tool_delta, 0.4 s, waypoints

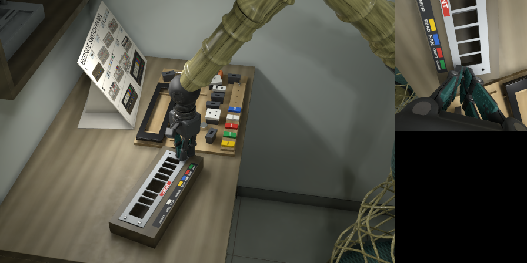R -36 1022 1088, -1 100 -1, -64 0 77, 7. Base. Camera 1868, 0 65 76, 100 0 0

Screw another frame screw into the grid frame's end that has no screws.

R501499500500500501510 B500500500
